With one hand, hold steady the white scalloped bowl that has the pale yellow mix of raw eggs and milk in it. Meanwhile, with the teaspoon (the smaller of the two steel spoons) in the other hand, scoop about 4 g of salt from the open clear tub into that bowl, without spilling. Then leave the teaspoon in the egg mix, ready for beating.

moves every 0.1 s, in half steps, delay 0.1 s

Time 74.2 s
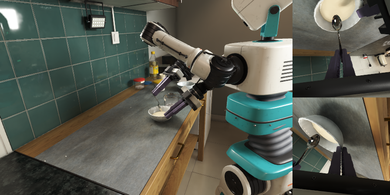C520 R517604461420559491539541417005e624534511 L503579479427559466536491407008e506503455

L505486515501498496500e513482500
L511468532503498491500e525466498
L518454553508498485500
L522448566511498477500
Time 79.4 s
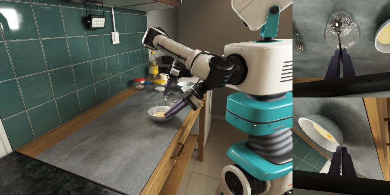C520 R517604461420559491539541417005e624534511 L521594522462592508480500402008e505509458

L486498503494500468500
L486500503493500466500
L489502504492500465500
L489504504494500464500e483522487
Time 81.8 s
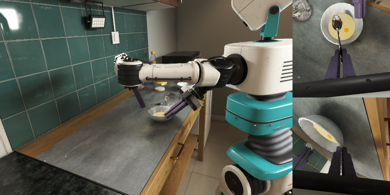C520 R517604461420559491539541417005e624534511 L488596478532595503508500400008e483533403

hold
hold
hold
L500498500499500504500
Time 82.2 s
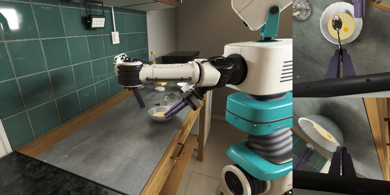C520 R517604461420559491539541417005e624534511 L488596478532595503508500400008e483533403

L500494500497500509500
L500488500493500517500
L500484500491500524500
L502482499489498531500
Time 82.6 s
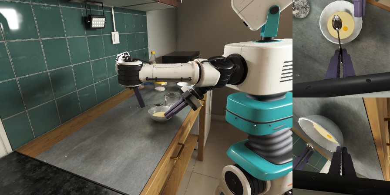C520 R517604461420559491539541417005e624534511 L488595478525597501508498400008e483532404

L504480499488498534500
L506478500488498534500e501476527
L507478502490498533500e502470531
L509480501490498533500
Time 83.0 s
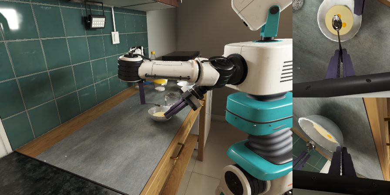C520 R517604461420559491539541417005e624534511 L489591478501600493511493401008e483529408

L510482499487496532500
L513482500490496533500
L515482501490496533500
L517482501490496533500
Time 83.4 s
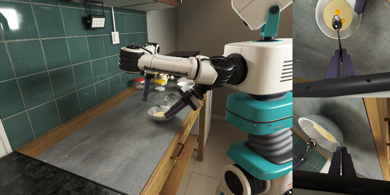C520 R517604461420559491539541417005e624534511 L491586478476596485516489402008e484523417

L520484502490494533500
L520484502490494533500e522466566
L520486502492494532500e529464568
L522486501492494534500e534464569
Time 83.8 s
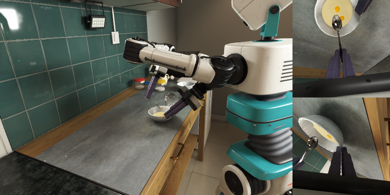C520 R517604461420559491539541417005e624534511 L495583478453585477523487404008e488516430

L524488503492494534500e544460576
L526490502492492532500e554458579
L526492502494492532500e559464575
L520494502496494525500e552474561
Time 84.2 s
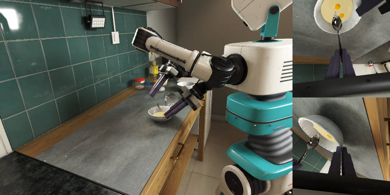C520 R517604461420559491539541417005e624534511 L500580479434569470531488406008e498507446

L513496500497496518500e539484542
L508498499499498509500
L505498503
L504486513501500496500e513482500
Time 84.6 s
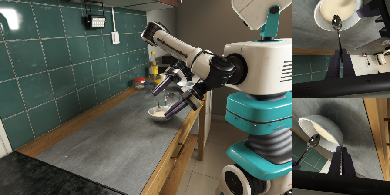C520 R517604461420559491539541417005e624534511 L503579479426558466536491407008e506503456

L509474527502502493500e524462496
L518460547504506488500e530456494
L522452560507510483500e520466491
L520458559510512480500
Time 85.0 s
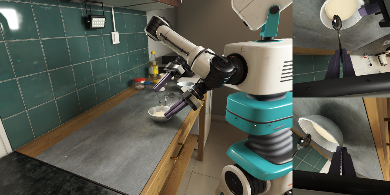C520 R517604461420559491539541417005e624534511 L505574485428562468534491406008e511497456

L513470551513512477500
L510482549515512474500
L511494551513512477500
L521512563513510481500
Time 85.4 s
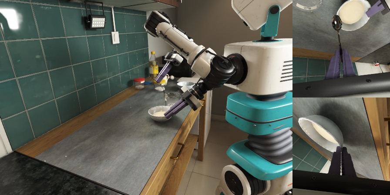C520 R517604461420559491539541417005e624534511 L509567497438576480524494403008e509494451

L532526571511508484500
L532526563509506489500
L523520545506504492500
L512512523
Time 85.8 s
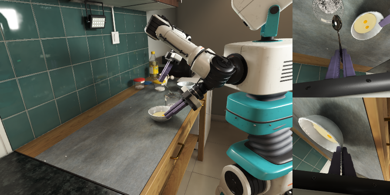C520 R517604461420559491539541417005e624534511 L515570511448584489518499402008e510498456

hold
hold
hold
L500506500501500504500
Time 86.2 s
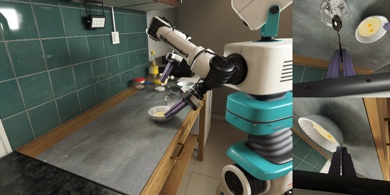C520 R517604461420559491539541417005e624534511 L516572513449586491517499401008e511499458

L500516500500500506500e512498511
L501530502497500511500
L503540501497500518500
L507546502495500523500
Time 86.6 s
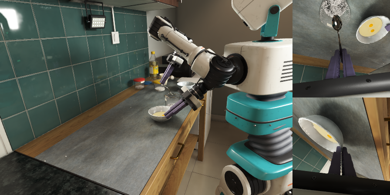C520 R517604461420559491539541417005e624534511 L516575514445583491517500401008e513499460

L509544501496500525500
L507538502497500524500
L506532500497502518500
L503528501
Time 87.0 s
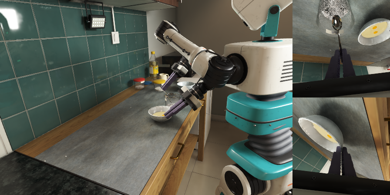C520 R517604461420559491539541417005e624534511 L518585514431571488517500401008e522503470

L502526499499500498500
L503520501503500489500
L503514501504500482500
L504512501504500475500e469498477
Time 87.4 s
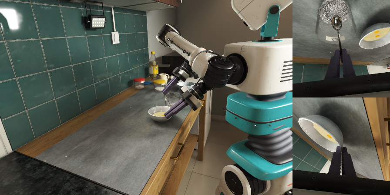C520 R517604461420559491539541417005e624534511 L518590514431571488517500401008e522507472

L509514501504500473500e468498475
L509514501504500475500
L509512501504500480500
L511510503503500484500
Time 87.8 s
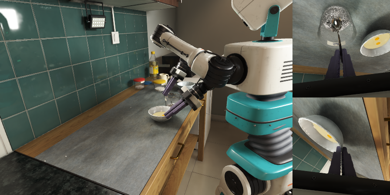C520 R517604461420559491539541417005e624534511 L520593514445583491517500401008e515506467

L511508503501500489500
L509506501501500491500
L506504500502500493500
L504502501501500491500
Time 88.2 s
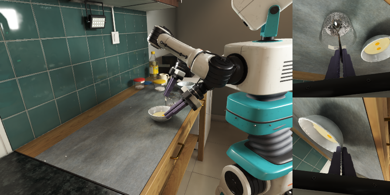C520 R517604461420559491539541417005e624534511 L522595515453588492517500401008e512508465

L503500501501500489500
L498496501502500487500
L495496497505500484500
L491496497506500479500
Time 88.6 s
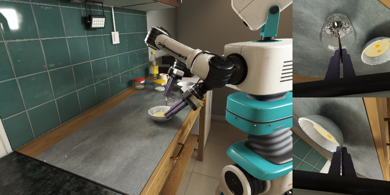C520 R517604461420559491539541417005e624534511 L522595515460591493517500401008e508508462

L489496497504500473500
L487496498504498469500
L487498498505500465500
L487502498507500464500
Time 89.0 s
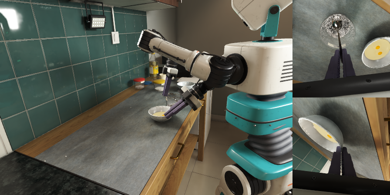C520 R517604461420559491539541417005e624534511 L520594514479598496517500401008e500511453

L489504497507500464500e464528449
L489504497507500464500e470528455
L489502499507500464500e475526458
L487496498507500464500
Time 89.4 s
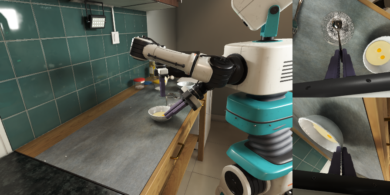C520 R517604461420559491539541417005e624534511 L517595514506600501517500401008e492518442

L480488492506500466500
L467476471503500478500
L456466449501502491500
L450468432499506498500
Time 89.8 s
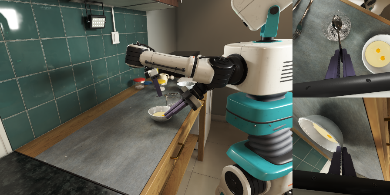C520 R517604461420559491539541417005e624534511 L512592511529596505517500401008e487523433

L445480423499506498500
L442496422499506498500
L442508422499506498500
L449520429497506499500
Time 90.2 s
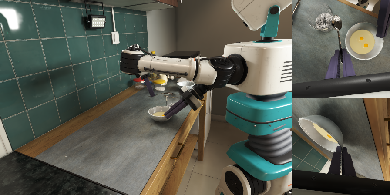C520 R517604461420559491539541417005e624534511 L500588496531595505513501401008e484526417

L456530437497504499500
L464532449498504501500
L473528463
L484518476500502500500
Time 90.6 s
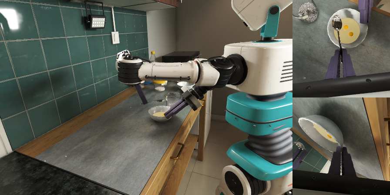C520 R517604461420559491539541417005e624534511 L490593482532595503509500400008e483532406

L491512486
L494506494
hold
L500500500
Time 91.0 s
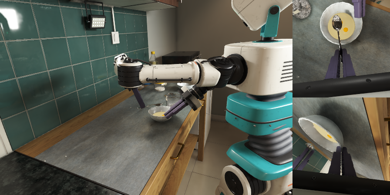C520 R517604461420559491539541417005e624534511 L488596478532595503508500400008e483534403

hold
hold
L500496500499500503500
L500494500497500509500
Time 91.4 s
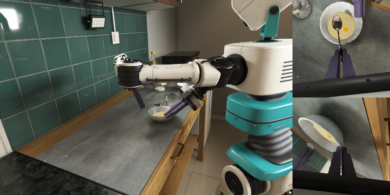C520 R517604461420559491539541417005e624534511 L488596478532595503508500400008e483534403

L500488500494500519500
L500484500491500524500e500484513
L503482501489498529500e500478519
L504480501488498534500e500478519
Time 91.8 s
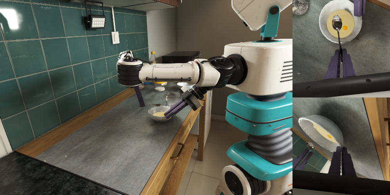C520 R517604461420559491539541417005e624534511 L488594478520598499509497400008e483532404

L506478498488498534500e501478521
L506478500490498533500
L509480501490498533500
L511480501490496533500
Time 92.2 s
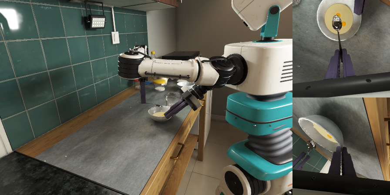C520 R517604461420559491539541417005e624534511 L489589478495599491512492401008e484527410

L513482500488496534500
L515482501488496534500
L518482503490496533500
L520484502492494532500
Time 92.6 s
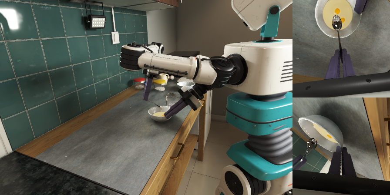C520 R517604461420559491539541417005e624534511 L492585478470594483518488402008e485521420

L519486500492494532500e521468563
L520486502490494533500e527466569
L522486503492494532500e535462573
L524488503492492532500e541460573
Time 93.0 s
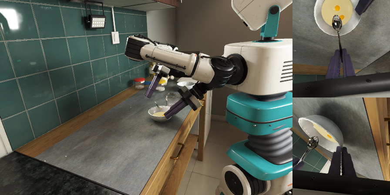C520 R517604461420559491539541417005e624534511 L496582479448582475525487404008e490514434

L525490500494492534500e553458577
L525492500494494532500e559464575
L520494502494494525500e552474561
L513496502497496518500e540486544
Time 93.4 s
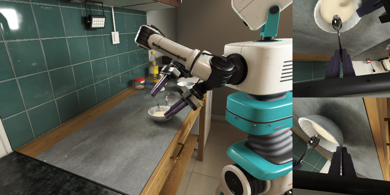C520 R517604461420559491539541417005e624534511 L501580479431565468533490406008e501506450

L508498499499498509500e522492522
L502498499e506498504
L494502500502502493500
L487506500504504486500
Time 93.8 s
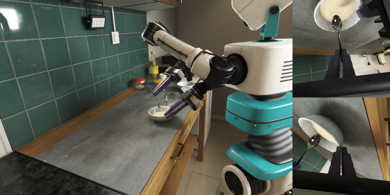C520 R517604461420559491539541417005e624534511 L503579479426558466536491407008e506503456

L481510500508508478500
L477512501509510472500
L475516500511510469500
L475518500511508469500
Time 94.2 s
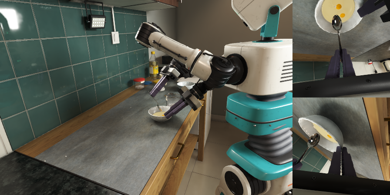C520 R517604461420559491539541417005e624534511 L499581479434570473529490405008e498504445

L477520499513508470500
L478522499513508470500
L480522498514508472500
L483524499516508472500
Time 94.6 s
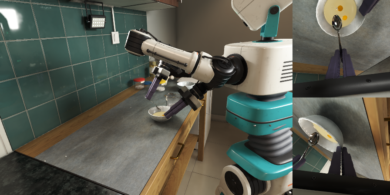C520 R517604461420559491539541417005e624534511 L494585479452586483521493403008e489511427

L485528501515506470500
L485532501513504470500e485558442
L490538501509502476500e490552463
L494540502504500482500e494534477
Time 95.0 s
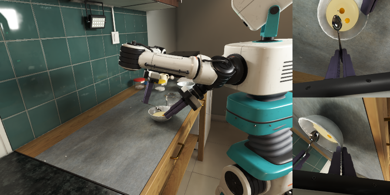C520 R517604461420559491539541417005e624534511 L491591479472596495516499401008e484522412

L499532503503500489500e498520494
L501522502
L503516501
L502510499
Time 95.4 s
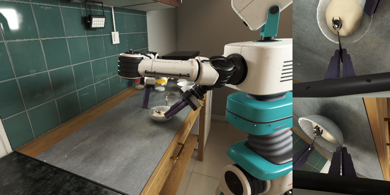C520 R517604461420559491539541417005e624534511 L490598480481598497516500401008e483528409

L500504500
L500502500499500498500
hold
hold
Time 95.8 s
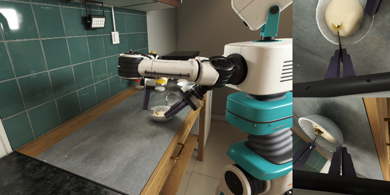C520 R517604461420559491539541417005e624534511 L490600480482598497516500401008e483528409

hold
hold
hold
R500500500501500502531 L500500500500500500520
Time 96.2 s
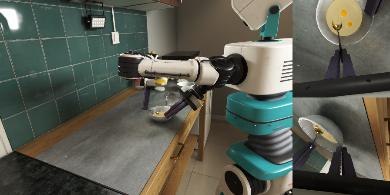C520 R517604461420559491539541417005e624534511 L490600480482598497516500401008e483528409

hold
hold
hold
hold
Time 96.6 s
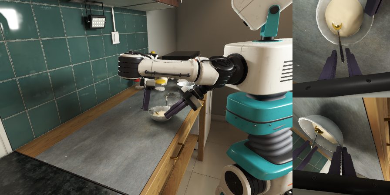C520 R517604461419559491539541417013e624535511 L490600480482598497516500401028e483528409

hold
R506494500 L500496500
R518486503 L503490501
R535476505 L505480503
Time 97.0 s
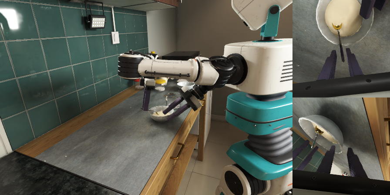C520 R517604461419558491539541417036e624535512 L490600480482598497516500401028e483528409

R555468507 L505468503
R571466510e551468532 L508460504
R582470513 L510456505
R589478515 L508456506
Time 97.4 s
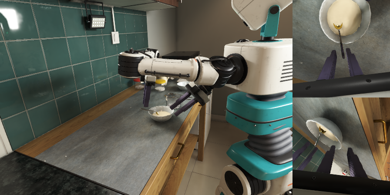C520 R528598463419558492538541417036e633530517 L491594480482598497516500401028e484526410

R594486517 L508458504
R590496516 L507464502
R583504516e569498523 L505476503
R570508513 L503488501
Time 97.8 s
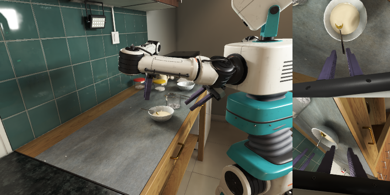C520 R548594466419558492538541417036e649528525 L493584481482598497516500401028e484524411

R547508508
R525506504499500498500
hold
hold
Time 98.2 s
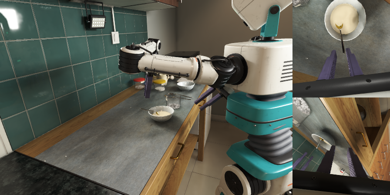C520 R559595468419558491538541417036e659529528 L494583481482598497516500401028e484523412

L500500500
hold
hold
hold
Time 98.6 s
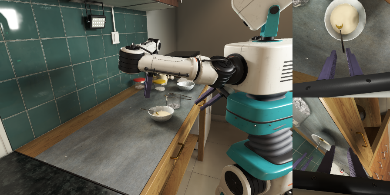C520 R559595468419559491539541417036e659528528 L493583481482598497516500401028e484523412

hold
L509498508500508500540
L518498517502516499540e503486509
L530498526503524501540
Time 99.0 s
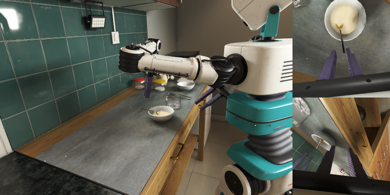C520 R559595468419559491539541417036e659528528 L494583482482598497513500401028e484523412

L537498530504530501540
L543500534504536501540
L544502536504538501540
L544502538503538501539
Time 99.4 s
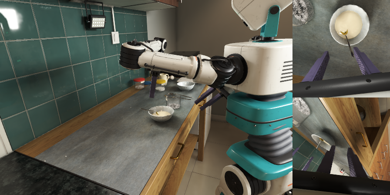C520 R559595468419559491539541417036e659528527 L502582488481598504491503400083e485520416

L544504538503536503500
L544508536505536503500
L544508536505538503500
L544508536504538505500e511482532
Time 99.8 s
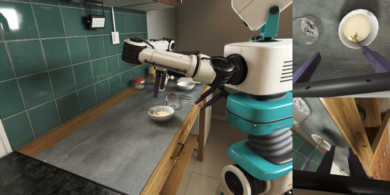C520 R559595468419559491539541417036e659528527 L512583496481598512464504407122e486517423

L544510536504536505500
L542510537504536505500
L542514537504536507500
L542514537504536507500
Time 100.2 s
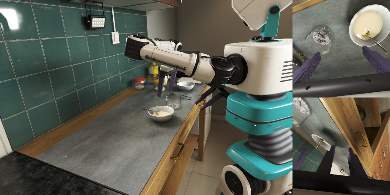C520 R559595468419559491539541417036e659528527 L521585504482596519439504421122e489515431

L542516537504536507500
L541518535505534509500
L535518530505532509500
L527514523504524505500
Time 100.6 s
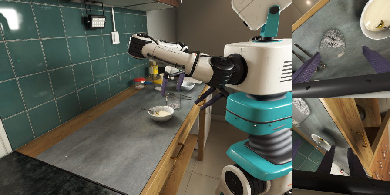C520 R559595468420559491539541417036e659528527 L530589512482594527420502440122e492514439

L516510516503516503500
L506506506
L503502501500502500500
hold
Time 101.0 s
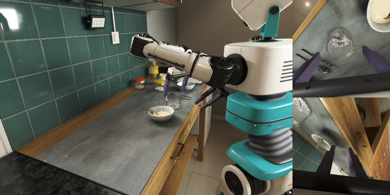C520 R559595468419559491539541417036e659528527 L534591515483593532413500451122e493515443

hold
hold
hold
hold
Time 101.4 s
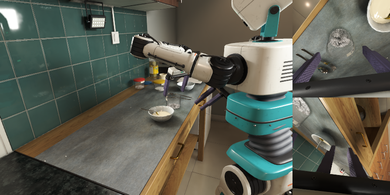C520 R559595468419559491539541417036e659528527 L534591515483593531413500451122e493515443

hold
hold
hold
hold
